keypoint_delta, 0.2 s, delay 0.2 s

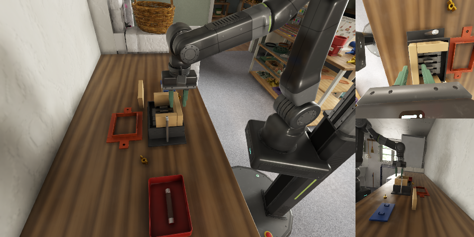R 13 386 518, -1 100 2, -99 0 -14, 36. Base. Camera 502, 2 67 75, 100 -3 0

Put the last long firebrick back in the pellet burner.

R456461544501501499501501499 B500500500
